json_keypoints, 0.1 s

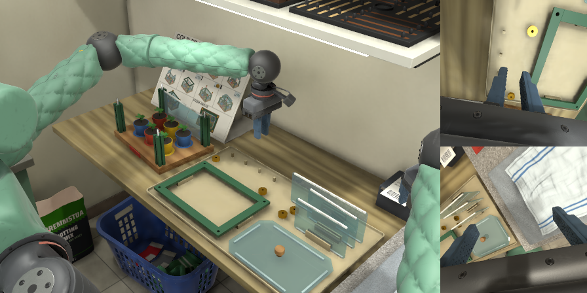R 679 -559 308, 31 14 -94, -27 -94 -23, 110. L 813 12 181, 1 0 -100, -100 -2 -1, 20. Base. Camera -43 -835 920, 53 64 -55, 77 -64 0
{"right": {"points": [641.5, -576.4, 420.2, 696.5, -498.3, 322.7, 661.8, -619.8, 292.4]}, "left": {"points": [812.4, 12.0, 301.3, 793.2, 11.8, 181.1, 833.4, 12.7, 181.5]}, "base": [0.0, 0.0, 0.000]}

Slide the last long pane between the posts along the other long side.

{"right": {"points": [641.5, -576.3, 420.2, 696.5, -498.2, 322.8, 661.8, -619.7, 292.4]}, "left": {"points": [813.0, -44.8, 299.7, 794.6, -45.6, 179.4, 834.7, -44.4, 180.0]}}
